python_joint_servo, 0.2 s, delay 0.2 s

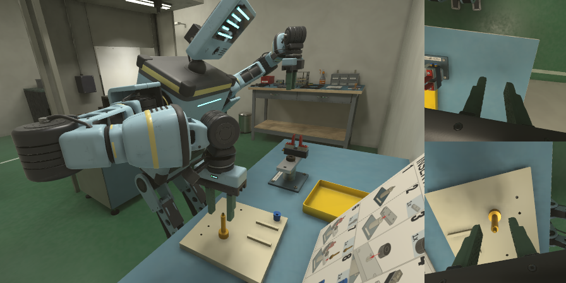R joints 121 73 -94 124 -88 91 141, 401 -342 95, -1 0 -100, -100 0 1, 41. L joints 157 62 -97 112 -61 110 43, 389 320 314, 0 1 -100, 18 98 1, 28. Torso joints 417. Base. Camera 625 -714 434, -51 79 -34, 85 53 -4
right.servo_j([2.115, 1.277, -1.636, 2.170, -1.530, 1.582, 2.465])
right.gripper.move(0.041)
left.servo_j([2.733, 1.084, -1.692, 1.953, -1.056, 1.920, 0.754])
left.gripper.move(0.028)
torso.move(0.417)
base.move(0.000, 0.000, 0.000)

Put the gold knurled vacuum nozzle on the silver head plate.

right.servo_j([2.049, 1.257, -1.660, 2.169, -1.593, 1.516, 2.483])
